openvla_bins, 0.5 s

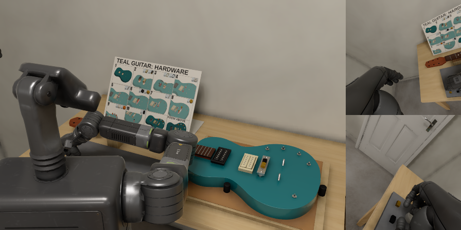R -379 170 1267, -7 84 54, -91 -28 31, 11, tips 18 28 106, 18 65 107, 6 43 74, -10 40 66, -22 39 60. L -520 -151 981, 3 86 51, -1 51 -86, 96, tips 15 12 123, 21 -106 124, 4 -106 125, -13 -107 122, -28 -104 102. Base. Camera 817, -2 -86 -51

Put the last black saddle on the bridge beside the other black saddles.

128 138 134 128 128 128 28 128 128 128 128 128 128 128 128 128 128 128 128 128 128 128 128 128 128 128 128 128 255 128 128 128 128 128 128 128 128 128 128 128 128 128 128 128 128 128 128
